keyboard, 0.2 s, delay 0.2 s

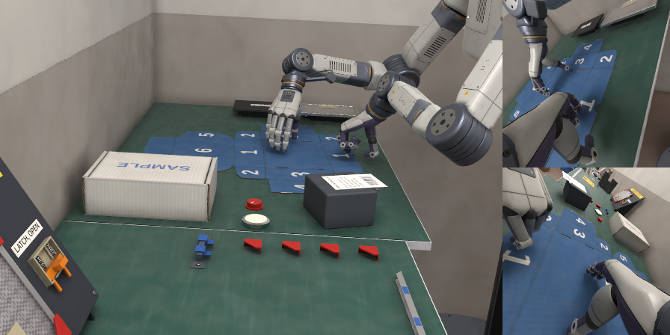R 125 495 1649, 1 100 1, -32 1 -95, 96, tips 15 -12 123, 21 105 124, 4 106 125, -12 107 121, -27 102 104. L 301 504 1567, 6 100 0, 78 -4 -63, 25, tips 16 -19 106, 16 -75 107, 6 -44 74, -10 -40 66, -21 -39 60. Camera 520, 2 33 94, 100 -5 0

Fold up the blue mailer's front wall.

R> f5
